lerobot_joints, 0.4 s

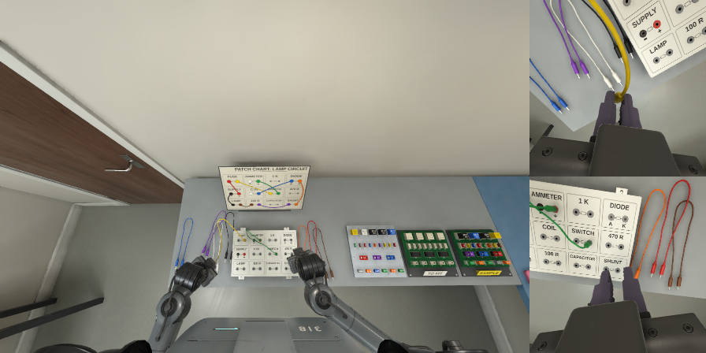R joints -27 28 -49 125 43 -81 -6, 168 -132 206, 8 3 -100, 32 -95 -1, 17. L joints -53 8 -4 128 -10 -73 -25, 132 224 190, 3 -3 -100, -68 -73 0, 10. Torso joints 728. Base. Head 0 69. Camera 216 0 1015, 36 0 -93, 0 -100 0
{"right_j1.pos": -27.1, "right_j2.pos": 28.4, "right_j3.pos": -49.2, "right_j4.pos": 125.3, "right_j5.pos": 42.6, "right_j6.pos": -80.5, "right_j7.pos": -6.1, "right_grip.pos": 18, "left_j1.pos": -52.9, "left_j2.pos": 7.6, "left_j3.pos": -3.6, "left_j4.pos": 128.2, "left_j5.pos": -10.3, "left_j6.pos": -72.8, "left_j7.pos": -24.9, "left_grip.pos": 11, "t1.pos": 728.2, "forward.pos": 0.0, "left.pos": 0.0, "turn_left.pos": 0.0, "pan.pos": -0.1, "tilt.pos": 68.8}

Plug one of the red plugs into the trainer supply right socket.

{"right_j1.pos": -30.3, "right_j2.pos": 18.4, "right_j3.pos": -30.7, "right_j4.pos": 118.5, "right_j5.pos": 40.8, "right_j6.pos": -94.5, "right_j7.pos": -17.1, "right_grip.pos": 18, "left_j1.pos": -57.2, "left_j2.pos": 8.8, "left_j3.pos": -18.6, "left_j4.pos": 129.4, "left_j5.pos": 5.7, "left_j6.pos": -54.2, "left_j7.pos": -29.1, "left_grip.pos": 0, "t1.pos": 727.9, "forward.pos": 0.0, "left.pos": 0.1, "turn_left.pos": 0.0, "pan.pos": -0.1, "tilt.pos": 68.8}
